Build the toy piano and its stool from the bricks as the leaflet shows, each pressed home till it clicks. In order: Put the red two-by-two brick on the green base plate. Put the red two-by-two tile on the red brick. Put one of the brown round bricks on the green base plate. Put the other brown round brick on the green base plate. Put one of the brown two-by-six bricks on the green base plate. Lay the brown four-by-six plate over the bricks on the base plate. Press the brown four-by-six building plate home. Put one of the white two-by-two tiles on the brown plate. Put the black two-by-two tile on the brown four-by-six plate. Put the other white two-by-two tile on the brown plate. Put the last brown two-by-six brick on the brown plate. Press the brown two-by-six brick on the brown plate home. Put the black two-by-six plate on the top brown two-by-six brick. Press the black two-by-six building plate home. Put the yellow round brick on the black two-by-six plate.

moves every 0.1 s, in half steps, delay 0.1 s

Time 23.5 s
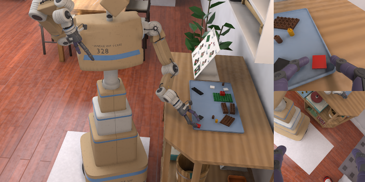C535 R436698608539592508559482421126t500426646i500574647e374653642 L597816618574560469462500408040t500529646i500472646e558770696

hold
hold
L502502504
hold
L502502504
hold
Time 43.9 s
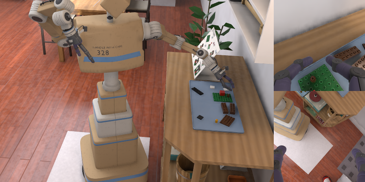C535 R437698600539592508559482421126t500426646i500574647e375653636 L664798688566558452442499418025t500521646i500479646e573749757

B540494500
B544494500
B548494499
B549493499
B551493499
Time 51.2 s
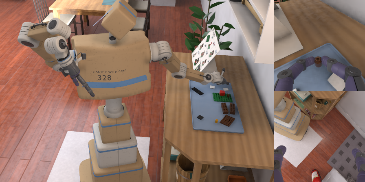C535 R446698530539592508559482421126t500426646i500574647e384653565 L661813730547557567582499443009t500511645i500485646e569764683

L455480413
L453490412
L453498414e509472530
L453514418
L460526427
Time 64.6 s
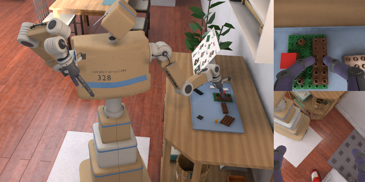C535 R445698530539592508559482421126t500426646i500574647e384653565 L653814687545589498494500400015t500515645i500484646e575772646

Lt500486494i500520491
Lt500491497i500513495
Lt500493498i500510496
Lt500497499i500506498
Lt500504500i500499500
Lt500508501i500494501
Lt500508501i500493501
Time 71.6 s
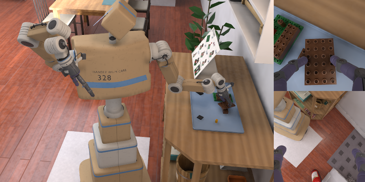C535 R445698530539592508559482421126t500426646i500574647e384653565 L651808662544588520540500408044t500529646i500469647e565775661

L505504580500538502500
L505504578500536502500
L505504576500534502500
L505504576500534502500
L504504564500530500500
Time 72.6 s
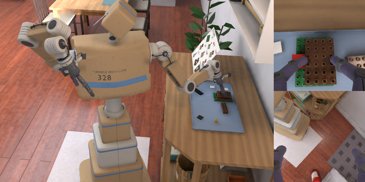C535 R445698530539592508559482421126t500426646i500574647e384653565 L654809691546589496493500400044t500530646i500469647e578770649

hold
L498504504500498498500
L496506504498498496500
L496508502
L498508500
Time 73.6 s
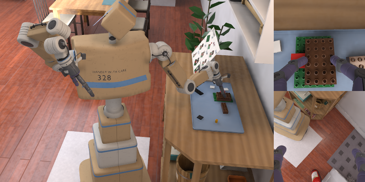C535 R445698530539592508559482421126t500426646i500574647e384653565 L654811691548588496494499400044t500530646i500469647e578770647

L498520500
L500502502500500500500
hold
hold
hold
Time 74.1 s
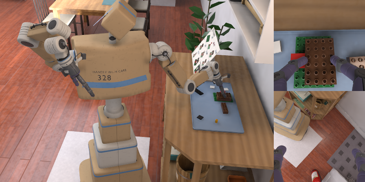C535 R446698530539592508559482421126t500426646i500574647e384653565 L654811692548588496493499400044t500530646i500469647e578770647

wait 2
L496502502500500502500t500486496i500522494
L496500502t500489497i500518495
L498498502t500499499i500506498
L498496502t500507500i500495500
L498492500t500510500i500492500
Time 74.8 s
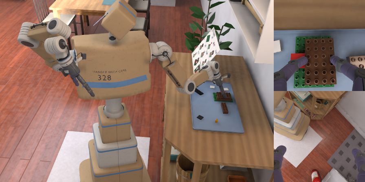C535 R446698530539592508559482421126t500426646i500574647e384653565 L654811692547588496493499400044t500530646i500469646e578770648

L498490500i500490500
Li500495500
Lt500501500
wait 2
Lt500495500i500505500
L498500500
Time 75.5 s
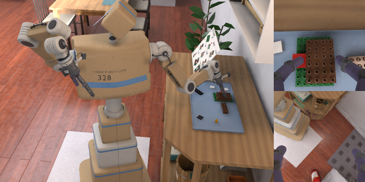C535 R446698530539592508559482421126t500426646i500574647e384653565 L654809692547588496493499400062t500540646i500461646e578770648

L498500498t500495500i500505500
L498502496t500495500i500505500
Lt500495500i500505500
L498500498t500495500i500505500
L498500498t500495500i500505500
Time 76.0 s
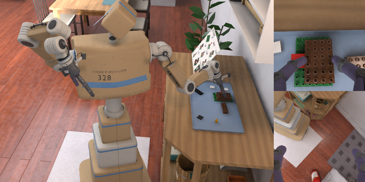C535 R446698530539592508559482421126t500426646i500574647e384653565 L654809691547588496493499400047t500532646i500468646e578770647

Lt500495500i500505500
L498502498t500495500i500505500
Lt500495500i500505500
L498500498t500496500i500505500
L498500496t500496500i500505500
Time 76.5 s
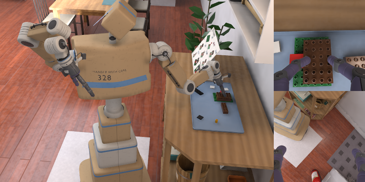C535 R446698530539592508559482421126t500426646i500574647e384653565 L654809690547588496493499400031t500524646i500476646e578771647

Lt500496500i500505500
L498500498t500496500i500505500
L496500498t500496500i500505500
L496502498t500496500i500505500
L498504498t500496500i500505500
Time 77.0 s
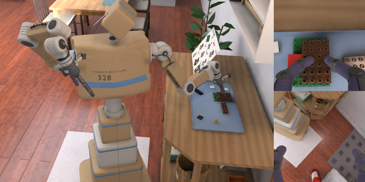C535 R446698530539592508559482421126t500426646i500574647e384653565 L654809689547588496493499400018t500517646i500483646e577771646

L498508500t500496500i500505500
L498512502t500496500i500505500
L498512502t500496500i500505500
L498516500t500496500i500505500
L498518500t500496500i500505500
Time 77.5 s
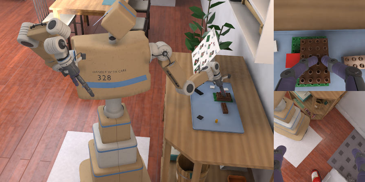C535 R445698530539592508559482421126t500426646i500574647e384653565 L653810688547588496493499400004t500511646i500490647e577771646

L498522500t500497501i500501500
L498526498t500497501i500499500
L498530496498500502500t500496498i500507497
L496536498i500509497
L496540498
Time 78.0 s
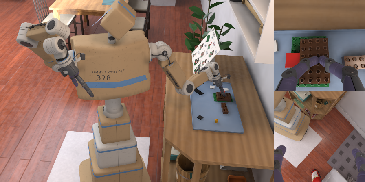C535 R445699530539592508559482421126t500426646i500574647e384653565 L653811688548587497494500400000t500507645i500492646e577771645

L496542494
L496546492
L494548492
L494548492
L504506502500500500500
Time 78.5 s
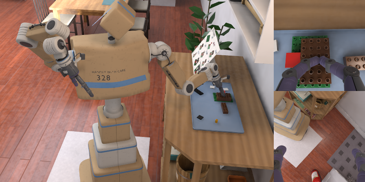C535 R444699530539592508559482421126t500426646i500574647e384653565 L653812689550587497494500400000t500507644i500494645e577771645

hold
hold
hold
hold
hold
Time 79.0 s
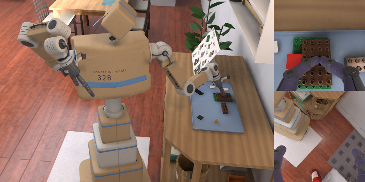C535 R445698530539592508559482421126t500426646i500574647e384653565 L654812689550587498495501400000t500507645i500494646e577771644

L498502502t500498499i500505497
L498494502t500506501i500496500
L500486502t500518502i500482501
L498480504t500521501i500475501
L496472508500494498500t500518500i500479501
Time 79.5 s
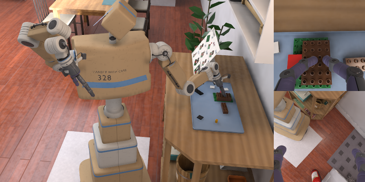C535 R446698530539592508559482421126t500426646i500574647e384653565 L654810689549587498494500400018t500519646i500485646e577771645

L494466512502486496500
L491478520504476494500
L487494528506468492500
L487502532508464492500
L487506532508462490500
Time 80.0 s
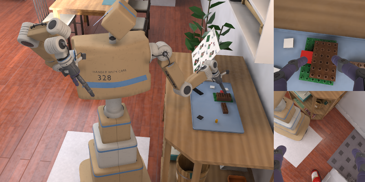C535 R445698530539592508559482421126t500426646i500574647e384653565 L652804695553584511514504401047t500532646i500469647e573773646

L487508532508464490500
L487510532508464490500
L487512534510462490500
L487512532510462490500
L487512532508462490500
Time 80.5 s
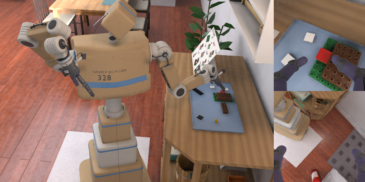C535 R445698530539592508559482421126t500426646i500574647e384653565 L649806704552578535547507412047t500532646i500469647e565777649

L487514532508464490500
L489514532508464492500
L489514532508464492500
L489514532508462490500
L489514532508462490500e522490499
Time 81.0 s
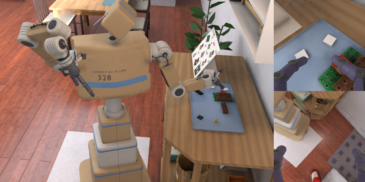C535 R446698530539592508559482421126t500426646i500574647e384653565 L647809712544571556574507433047t500532646i500469647e565777651

L489516532508464492500
L489518534508464492500
L489518532508462490500
L489518530508464490500
L491522528508468492500
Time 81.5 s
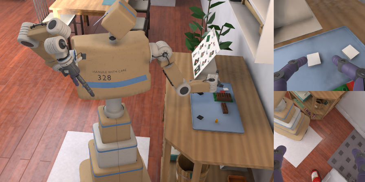C535 R446698530539592508559482421126t500426646i500574647e384653565 L644813721528563573592503462047t500532646i500469647e572773650

L493522524506472494500
L494514514504484496500
hold
L498502500500500500500
hold
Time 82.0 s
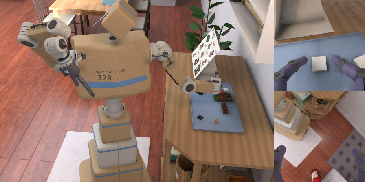C535 R446698530539592508559482421126t500426646i500574647e384653565 L642816725518559579597501477047t500532646i500469647e580769650

L500502502
hold
Lt500494500i500506500
L498510500500498498500t500488500i500512500
L498518500t500488500i500512500
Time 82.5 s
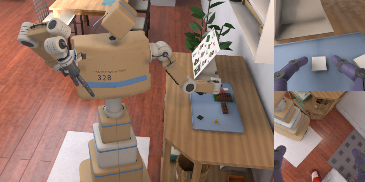C535 R446698530539592508559482421126t500426646i500574647e384653565 L642817725518559579597501477041t500529646i500471647e580769650

L498516502t500488500i500513500
L498510502t500498500i500504499
Lt500493498i500512496
Lt500487494i500520491
Lt500483493i500525489
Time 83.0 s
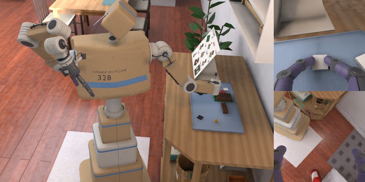C535 R445698530539592508559482421126t500426646i500574647e384653565 L642819725518559579598500478015t500516645i500485646e581768650

Lt500489495i500517493
Lt500490497i500514495
Lt500492497i500512495
Lt500490496i500514494
Lt500489496i500517493
L498500500t500486494i500521491
L500486496500508500500t500484493i500523489
L506470490500516500500t500486494i500520491
L509466484500526498500t500491497i500513495
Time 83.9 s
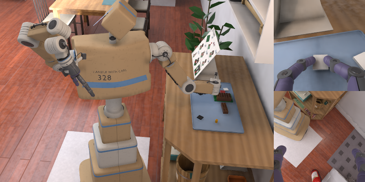C535 R446698530539592508559482421126t500426646i500574647e384653565 L643817724521559578597500474014t500516646i500485646e579769650

L511474478500534498500t500492497i500512495
L513480476500538500500t500490496i500514494
L515486475500538500500t500489495i500517493
L515488475500538500500t500487494i500519491e446520514
L513490476500538500500t500485494i500522490
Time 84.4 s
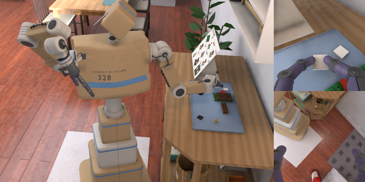C535 R445698530539592508559482421126t500426646i500574647e384653565 L647811718543559568584500446014t500516646i500485646e566776649

L513490476500540498500t500484493i500524489
L515492475500540498500
L515492477500538498500
L515494477498538500500i500524488
L515494477498538500500
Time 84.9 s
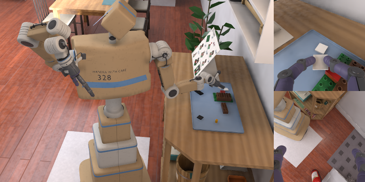C535 R445698530539592508559482421126t500426646i500574647e384653565 L652808710564559549561501420014t500516646i500485646e555780652

L513494478498538498500
L515494477498540498500
L515496475498540498500
L517496475498540498500
L517498475498538500500
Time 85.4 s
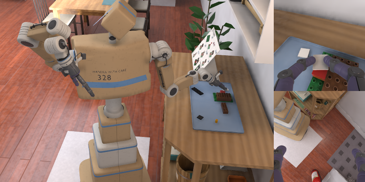C535 R445698530539592508559482421126t500426646i500574647e384653565 L657806703577560524530500405014t500516646i500485646e554780655

L517498475498538500500e523486543
L517502477498538500500
L513510482498532498500
L512516486496526498500
L506514492t500486494i500520490
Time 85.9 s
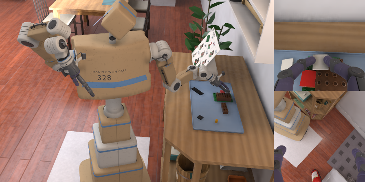C535 R446698530539592508559482421126t500426646i500574647e384653565 L661807696580560500499501400014t500516646i500485646e558777664

L500506498498506500500t500491497i500513495
L498502500t500493498i500510496
hold
Lt500493497
hold
L500500502
hold
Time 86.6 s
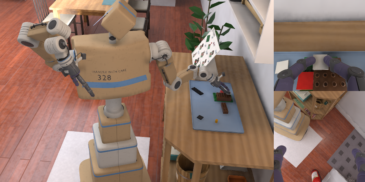C535 R446698530539592508559482421126t500426646i500574647e384653565 L661808695580560496495499400014t500516646i500485646e560775667

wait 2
L498502500
L498506500
L498508500
L498508500
L498508500
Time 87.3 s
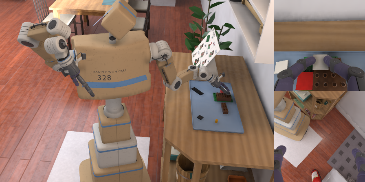C535 R446698530539592508559482421126t500426646i500574647e384653565 L662809695580559495495499400014t500516646i500485646e560775667

L498510500
L498510500
L498510500
L498514500t500491497i500513495
L498518500t500490496i500516493
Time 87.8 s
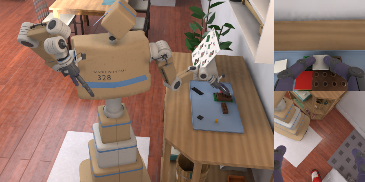C535 R445698530539592508559482421126t500426646i500574647e384653565 L662810695581559496495500400014t500516646i500485646e559776667

L498520500t500488495i500518492
L498522498t500486494i500521490
L498524498t500484493i500523489
L498526498i500524488
hold
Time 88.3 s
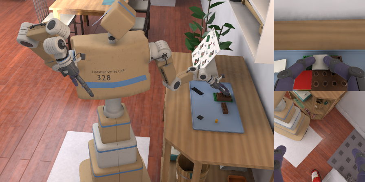C535 R445698530539592508559482421126t500426646i500574647e384653565 L662811695581558496495500400014t500516645i500485646e559776666

L502506502500500500500
L500504502500500504500
hold
hold
hold
